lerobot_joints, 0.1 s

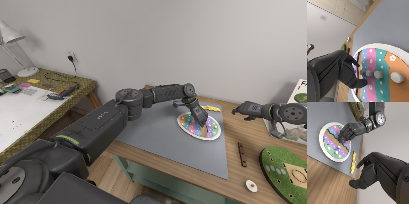R joints 105 58 -122 96 108 -25 -53, 593 -247 125, 42 -11 -90, 33 94 4, 25, tips 13 13 104, 13 65 105, 5 37 62, -8 34 55, -18 33 50. L joints 75 5 -91 47 125 -65 -118, 559 -85 38, 25 -33 -91, 75 66 -3, 27, tips 13 -9 104, 13 -62 106, 6 -37 61, -8 -33 54, -18 -33 49. Torso joints 689. Base. Camera 131 26 562, 66 24 -71, 34 -94 0
{"right_j1.pos": 104.8, "right_j2.pos": 57.8, "right_j3.pos": -121.5, "right_j4.pos": 96.1, "right_j5.pos": 108.1, "right_j6.pos": -25.2, "right_j7.pos": -52.5, "right_grip.pos": 31, "right_thumb_x.pos": 12.5, "right_thumb_y.pos": 13.3, "right_thumb_z.pos": 104.4, "right_index_x.pos": 13.1, "right_index_y.pos": 64.8, "right_index_z.pos": 105.0, "right_middle_x.pos": 5.4, "right_middle_y.pos": 36.6, "right_middle_z.pos": 62.2, "right_ring_x.pos": -8.2, "right_ring_y.pos": 33.7, "right_ring_z.pos": 55.0, "right_little_x.pos": -18.1, "right_little_y.pos": 32.9, "right_little_z.pos": 49.8, "left_j1.pos": 74.6, "left_j2.pos": 4.6, "left_j3.pos": -90.7, "left_j4.pos": 47.3, "left_j5.pos": 125.3, "left_j6.pos": -65.4, "left_j7.pos": -117.6, "left_grip.pos": 34, "left_thumb_x.pos": 12.7, "left_thumb_y.pos": -9.5, "left_thumb_z.pos": 104.1, "left_index_x.pos": 12.6, "left_index_y.pos": -61.7, "left_index_z.pos": 105.6, "left_middle_x.pos": 5.5, "left_middle_y.pos": -36.7, "left_middle_z.pos": 61.4, "left_ring_x.pos": -8.2, "left_ring_y.pos": -33.5, "left_ring_z.pos": 54.5, "left_little_x.pos": -18.1, "left_little_y.pos": -32.9, "left_little_z.pos": 49.4, "t1.pos": 689.3, "forward.pos": 0.0, "left.pos": 0.0, "turn_left.pos": 0.0}

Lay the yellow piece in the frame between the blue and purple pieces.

{"right_j1.pos": 96.7, "right_j2.pos": 46.8, "right_j3.pos": -116.4, "right_j4.pos": 84.2, "right_j5.pos": 112.5, "right_j6.pos": -23.8, "right_j7.pos": -56.9, "right_grip.pos": 31, "right_thumb_x.pos": 12.7, "right_thumb_y.pos": 12.9, "right_thumb_z.pos": 104.0, "right_index_x.pos": 13.1, "right_index_y.pos": 64.8, "right_index_z.pos": 105.0, "right_middle_x.pos": 5.4, "right_middle_y.pos": 36.6, "right_middle_z.pos": 62.3, "right_ring_x.pos": -8.2, "right_ring_y.pos": 33.7, "right_ring_z.pos": 55.0, "right_little_x.pos": -18.0, "right_little_y.pos": 33.0, "right_little_z.pos": 49.9, "left_j1.pos": 78.0, "left_j2.pos": 10.2, "left_j3.pos": -90.7, "left_j4.pos": 56.7, "left_j5.pos": 125.3, "left_j6.pos": -64.4, "left_j7.pos": -110.7, "left_grip.pos": 34, "left_thumb_x.pos": 12.7, "left_thumb_y.pos": -11.5, "left_thumb_z.pos": 105.1, "left_index_x.pos": 12.6, "left_index_y.pos": -64.7, "left_index_z.pos": 105.6, "left_middle_x.pos": 5.5, "left_middle_y.pos": -36.7, "left_middle_z.pos": 62.3, "left_ring_x.pos": -8.2, "left_ring_y.pos": -33.5, "left_ring_z.pos": 55.2, "left_little_x.pos": -17.9, "left_little_y.pos": -33.0, "left_little_z.pos": 49.1, "t1.pos": 689.2, "forward.pos": -0.2, "left.pos": -0.2, "turn_left.pos": 0.0}
